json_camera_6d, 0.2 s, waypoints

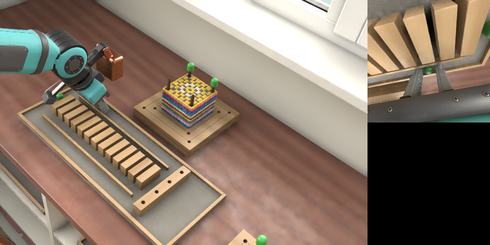R -218 -46 1111, 19 45 88, -73 -53 43, 27. Camera 1593, 11 -71 -70
{"arm": {"position": [-0.218, -0.046, 1.111], "rotation": [-0.658, 0.718, -0.228, -0.730, -0.533, 0.427], "gripper": 0.027}}

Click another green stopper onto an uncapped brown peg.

{"arm": {"position": [-0.218, -0.045, 1.111], "rotation": [-0.661, 0.715, -0.227, -0.729, -0.540, 0.421], "gripper": 0.000}}
